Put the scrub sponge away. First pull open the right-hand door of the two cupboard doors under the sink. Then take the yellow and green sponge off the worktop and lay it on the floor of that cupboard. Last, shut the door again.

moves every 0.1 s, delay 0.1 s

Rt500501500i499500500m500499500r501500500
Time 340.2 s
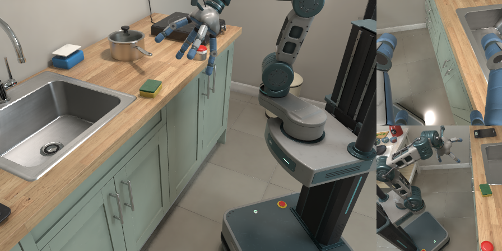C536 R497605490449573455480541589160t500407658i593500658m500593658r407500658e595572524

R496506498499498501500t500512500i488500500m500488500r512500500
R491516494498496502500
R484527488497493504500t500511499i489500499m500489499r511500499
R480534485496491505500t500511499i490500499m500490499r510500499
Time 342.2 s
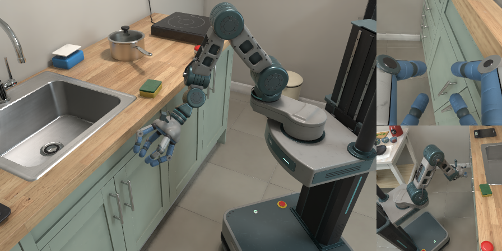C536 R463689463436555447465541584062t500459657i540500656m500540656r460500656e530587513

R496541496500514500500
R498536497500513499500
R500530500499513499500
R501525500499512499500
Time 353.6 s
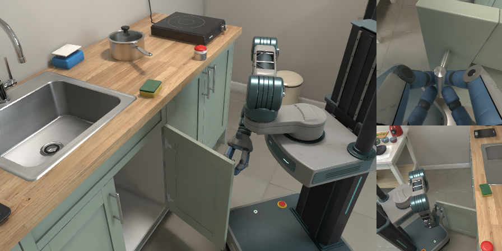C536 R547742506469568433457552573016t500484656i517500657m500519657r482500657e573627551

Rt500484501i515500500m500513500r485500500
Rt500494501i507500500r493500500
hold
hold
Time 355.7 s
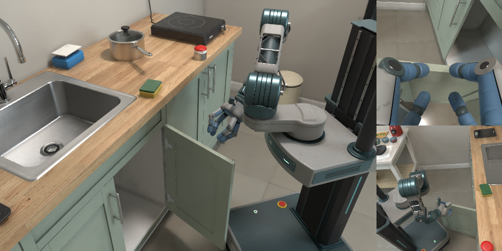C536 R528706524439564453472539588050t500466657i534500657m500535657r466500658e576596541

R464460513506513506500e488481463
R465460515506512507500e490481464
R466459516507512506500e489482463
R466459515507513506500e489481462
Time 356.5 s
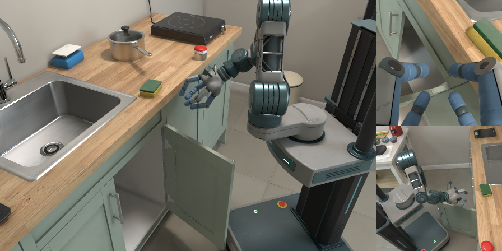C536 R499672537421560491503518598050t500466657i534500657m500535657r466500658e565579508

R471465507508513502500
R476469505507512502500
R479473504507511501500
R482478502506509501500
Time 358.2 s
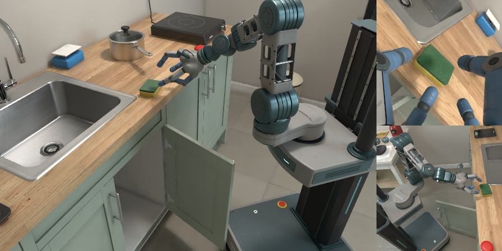C536 R481650542422557525531500595108t500432658i552500658m500559659r487500651e564572480

Rr514500490
Rr513500489
Rr513500488
Rr512500488
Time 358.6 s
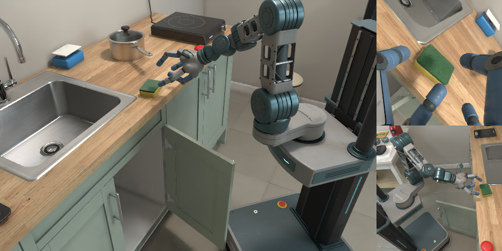C536 R481650542422557525531500595120t500430657i555500658m500569657r504500640e564572480

Rr511500487
Rr510500487
R498501500r504500495
R495502501r504500495
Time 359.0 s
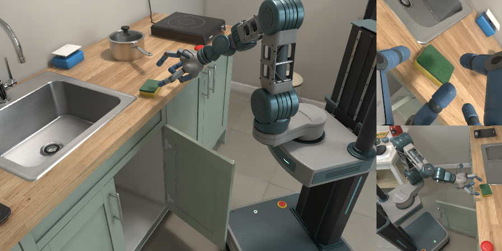C536 R481650542422557525531500595121t500430657i555500658m500570657r517500625e564572480

R492504502r503500495
R490505503
R487507504r503500495
R483510505r503500495
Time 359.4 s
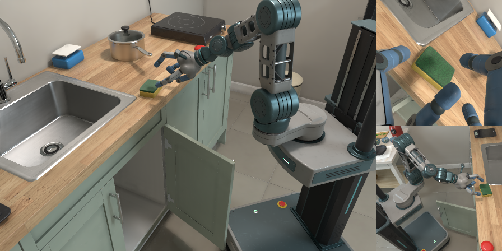C536 R478651543422557525531500595121t500430657i555500658m500570657r521500619e562572482

R481513505r503500495
R481514505
R484515505r501500497
R486515504
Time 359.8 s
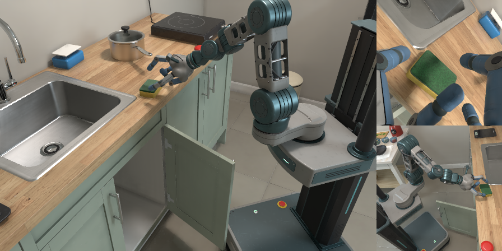C536 R470656545422557525531500595121t500430657i555500658m500570657r524500614e557574489

R488514503r500500498
R491513502r500500498
R493511502r500500498
R495509502r500500498
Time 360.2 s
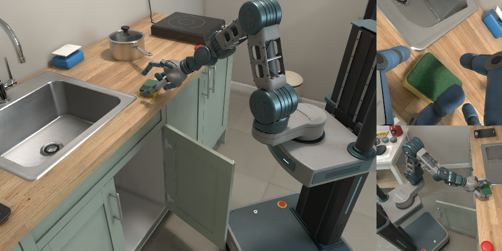C536 R465663547422557525531500595121t500430657i555500658m500570657r525500611e552577494

R497507501r500500498
R498506501r500500498
R498505501r500500498
Rr500500498
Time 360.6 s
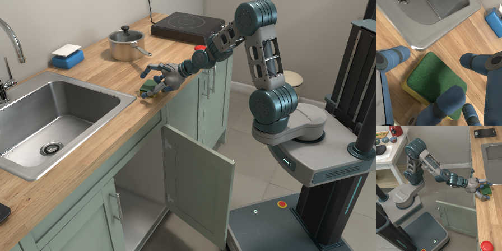C536 R464666547422557525531500595121t500430657i555500658m500570657r525500609e550578497

Rr500500498
Rr500500498
Rr500500498
Rt500511501m500493501r500500498
Rr500500498
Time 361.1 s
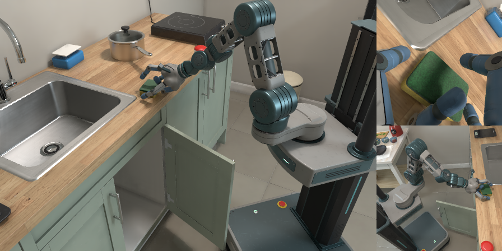C536 R463667547422557525531500595120t500430657i555500658m500570657r525500606e549579497

Rt500512500m500493500r500500498
Rt500511499m500493500r500500498
Rt500510499m500493500
Rm500493500r500500498
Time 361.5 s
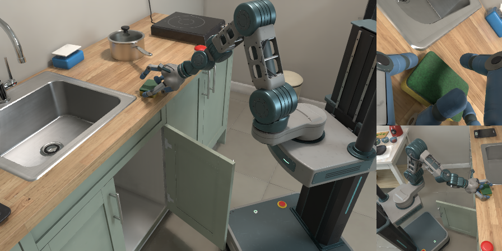C536 R463667547422557525531500595096t500446658i555500658m500561658r525500604e549579497

Rm500493500
Rm500493500r500500498
Rm500493500
Rm500493500r499500498
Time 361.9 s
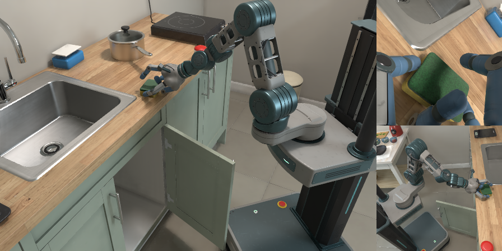C536 R463667547422557525531500595088t500449657i555500658m500556658r524500602e549579497

hold
Rr499500498
Rr500500498
Rm500496499r500500498
R500497500
R500491499500501500500
R501483497
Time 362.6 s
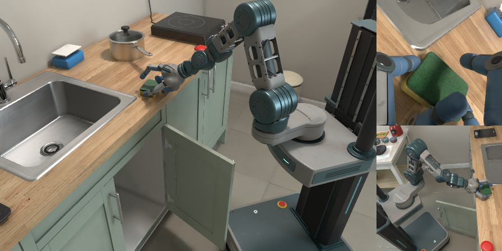C536 R463666547422557525531500595085t500449657i555500658m500553658r524500599e549578497

R501476494501502500500
R503472486501503500500
R506472472501503500500
R510479462501504500500
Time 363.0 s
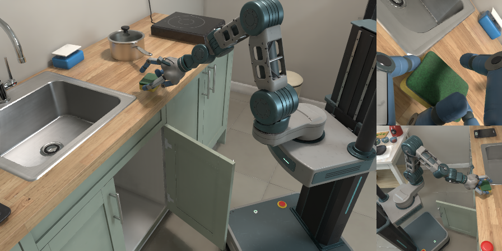C536 R464657545423557528533500594084t500449657i555500658m500553658r524500599e554575488

R511490457501504499500
R510500456501503499500
R510507457501503499500
R510510460
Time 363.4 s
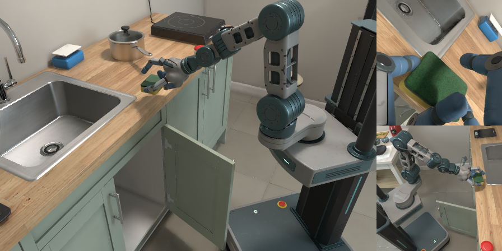C536 R468652527424557532538498592084t500449657i555500658m500553658r524500599e563572472

R509512464501502499500
R508514467500502499500
R508516469500502500500
R508519471500502500500e502505487
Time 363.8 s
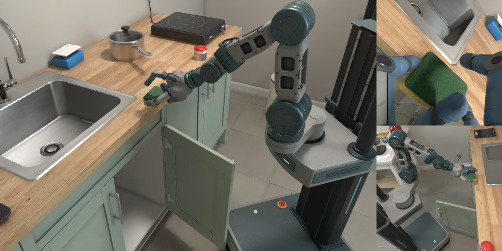C536 R472657512426557535541497591084t500449657i555500658m500553658r524500599e568572464

R508522473500503500500e498508487
R508524476
R506525481500502501500
R504524487500502501500
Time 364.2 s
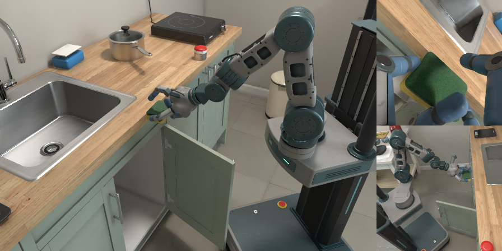C536 R476666500427557537544498590084t500449657i555500658m500553658r524500599e567574459

R504521490500502501500e488511495
R502515495
R502507498
hold
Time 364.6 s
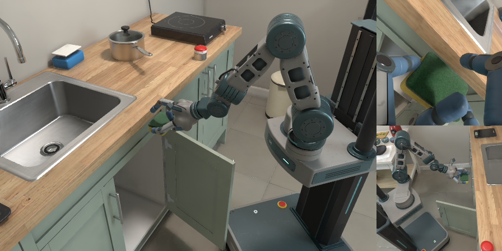C536 R477674496427556539546498589084t500449657i555500658m500553658r524500599e562578458

hold
R500500500
hold
hold
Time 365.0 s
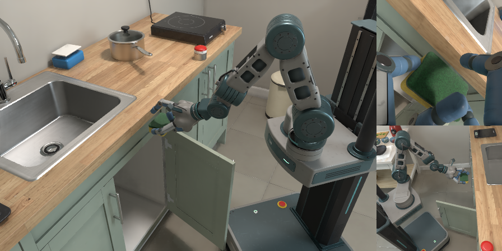C536 R477675496427556539546498589084t500449657i555500658m500553658r524500599e562578458

R500502500
R500505500e500505500
R500508500e501509500
R500511500e502512500
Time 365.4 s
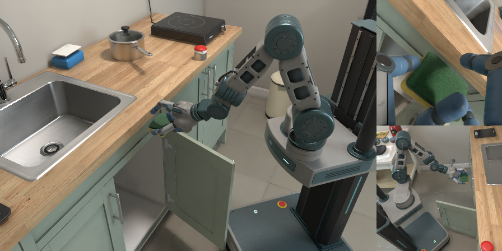C536 R477676496427556539546498589084t500449657i555500658m500553658r524500599e561579458

R500515501e501515500
R500518500e500518500
R500521500e499521500
R500525500e498523501
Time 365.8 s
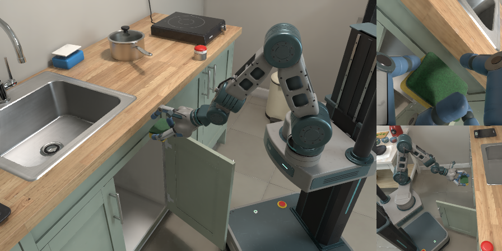C536 R477682496427556539546498589084t500449657i555500658m500553658r524500599e562585458

R500527500e496524501
R500526500e498524501
R500525500e499524500
R500521500e501522500
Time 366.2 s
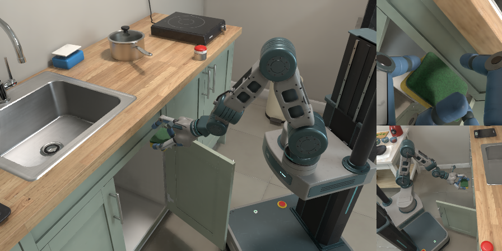C536 R477693496427556539546498589084t500449657i555500658m500553658r524500599e560596458

R500521500e501522500
R500522500e501522500
R500524500e500524500
R500524500e500524500
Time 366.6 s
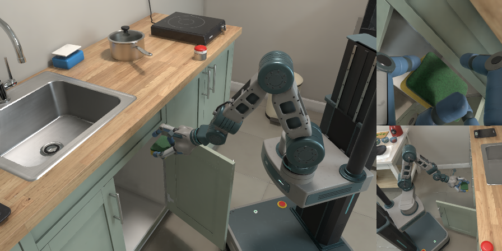C536 R477703496427556539546498589084t500449657i555500658m500553658r524500599e560605458

R500524500e500523500
R500522500e501522500
R500522500e501522500
R500523500e500522500
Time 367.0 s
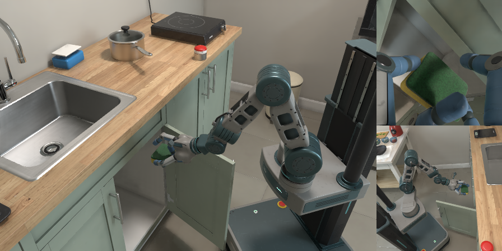C536 R477713496427556539546498589084t500449657i555500658m500553658r524500599e560615458

R500522500e500522500
R500520500e501521500
R500521500e501522500
R500524500e500523500
